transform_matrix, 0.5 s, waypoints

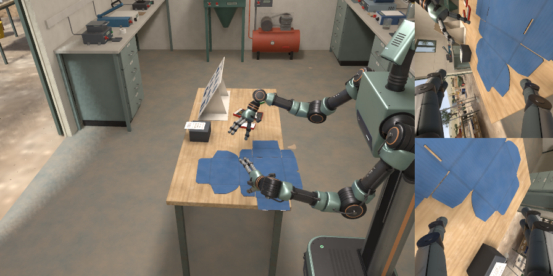R 647 -297 909, 43 46 -78, 53 57 63, 126, tips 0 -75 146, 12 74 147, -12 74 146. L 606 61 927, 41 -80 -44, -20 39 -90, 126, tips 0 75 145, 12 -74 147, -12 -74 147. Base. Camera 619 1271 1955, 11 -82 -56, -99 -10 -4
right matrix: -0.733 0.529 0.427 0.647 0.680 0.568 0.465 -0.297 0.003 0.631 -0.776 0.909; gripper: 0.126; thumb: 0.000 -0.075 0.146; index: 0.012 0.074 0.147; middle: -0.012 0.074 0.146
left matrix: -0.889 -0.203 0.410 0.606 -0.457 0.395 -0.797 0.061 0.000 -0.896 -0.444 0.927; gripper: 0.126; thumb: 0.000 0.075 0.145; index: 0.012 -0.074 0.147; middle: -0.012 -0.074 0.147
base: 0.000 0.000 0.000

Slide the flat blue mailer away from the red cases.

right matrix: -0.733 0.529 0.427 0.647 0.680 0.567 0.465 -0.297 0.004 0.631 -0.776 0.898; middle: -0.012 0.074 0.147
left matrix: -0.889 -0.204 0.409 0.606 -0.457 0.395 -0.797 0.061 0.001 -0.896 -0.444 0.916
